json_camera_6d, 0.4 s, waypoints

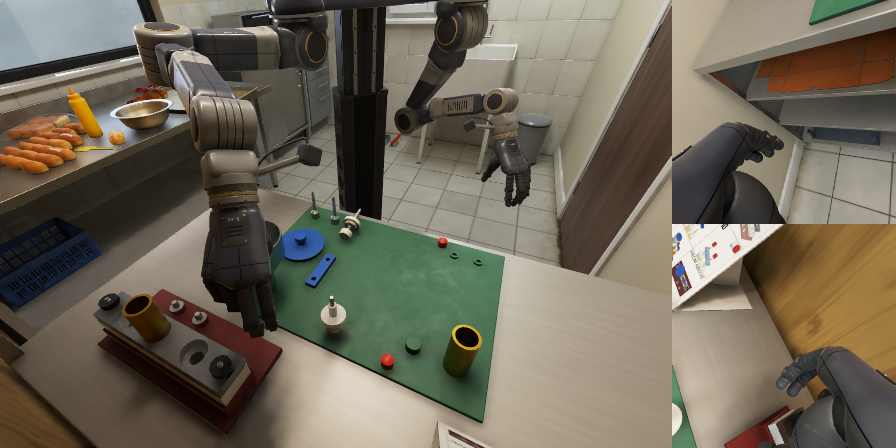R -97 107 416, 5 78 62, 15 61 -78, 54, tips 15 12 124, 24 81 125, 6 81 125, -10 40 66, -22 39 59. L 459 -97 863, 3 72 69, -26 -66 70, 96, tips 15 12 123, 21 -106 124, 4 -106 125, -13 -107 122, -28 -104 102. Base. Camera 1321, -6 -78 -63
{"right": {"position": [-0.097, 0.107, 0.416], "rotation": [0.987, -0.134, 0.090, 0.153, 0.606, -0.780], "gripper": 0.054, "thumb": [0.015, 0.012, 0.124], "index": [0.024, 0.081, 0.125], "middle": [0.006, 0.081, 0.125], "ring": [-0.010, 0.040, 0.066], "little": [-0.022, 0.039, 0.059]}, "left": {"position": [0.459, -0.097, 0.863], "rotation": [-0.965, 0.204, -0.167, -0.262, -0.661, 0.703], "gripper": 0.096, "thumb": [0.015, 0.012, 0.123], "index": [0.021, -0.106, 0.124], "middle": [0.004, -0.106, 0.125], "ring": [-0.013, -0.107, 0.122], "little": [-0.028, -0.104, 0.102]}, "base": [0.000, 0.000, 0.000]}

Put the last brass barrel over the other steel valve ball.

{"right": {"position": [0.055, 0.118, 0.411], "rotation": [0.972, -0.182, 0.150, 0.231, 0.594, -0.770], "gripper": 0.054, "thumb": [0.015, 0.012, 0.124], "index": [0.024, 0.082, 0.125], "middle": [0.006, 0.081, 0.125], "ring": [-0.010, 0.040, 0.066], "little": [-0.021, 0.039, 0.059]}, "left": {"position": [0.460, -0.098, 0.863], "rotation": [-0.964, 0.204, -0.168, -0.262, -0.661, 0.703], "gripper": 0.096, "thumb": [0.015, 0.012, 0.123], "index": [0.021, -0.106, 0.124], "middle": [0.004, -0.106, 0.125], "ring": [-0.013, -0.107, 0.122], "little": [-0.028, -0.104, 0.102]}, "base": [0.000, 0.000, 0.000]}
